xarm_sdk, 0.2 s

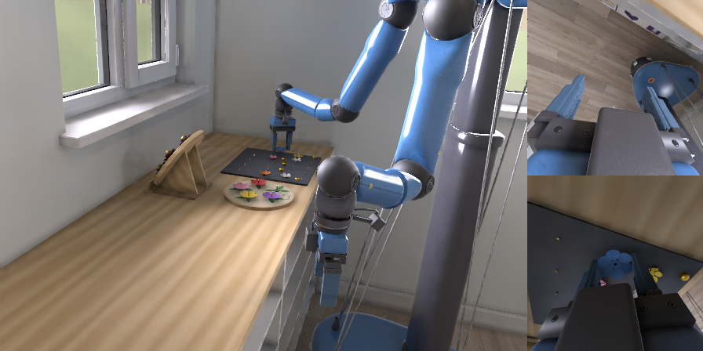R 377 -588 41, 0 0 -100, -97 -25 0, 51. L 330 487 93, 0 0 -100, 0 -100 0, 94. Base. Camera 478 1282 603, -2 -94 -35, -100 0 6
right.set_servo_cartesian([376.6, -588.5, 41.1, -179.9, -0.1, -75.4])
right.set_gripper_position(457)
left.set_servo_cartesian([329.7, 486.7, 92.5, -180.0, 0.0, 0.0])
left.set_gripper_position(850)
base.move(0.0, 0.0, 0.0)

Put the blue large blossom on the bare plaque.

right.set_servo_cartesian([377.9, -557.7, 55.8, -179.9, -0.1, -77.4])
right.set_gripper_position(422)
left.set_servo_cartesian([329.6, 487.1, 92.3, -180.0, 0.0, 0.0])
base.move(0.0, -0.2, 0.0)
